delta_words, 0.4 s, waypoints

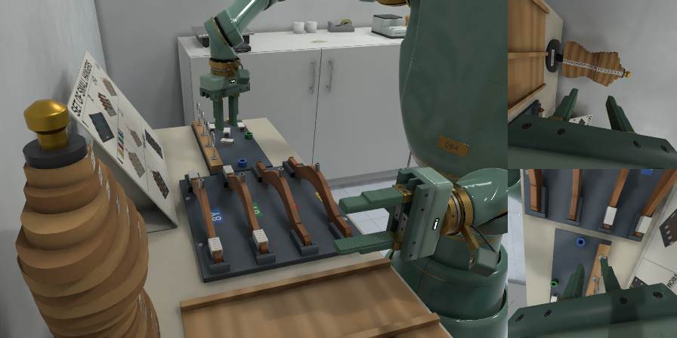R -65 367 886, -1 100 0, -74 -1 -68, 30. L 116 298 392, -96 0 -27, 0 -100 0, 52. Base. Camera 487, 0 49 87, 100 0 0

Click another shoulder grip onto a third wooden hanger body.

R left 6 down 21 away 96 ccw 26 L right 0 tipaway 0 B500500500
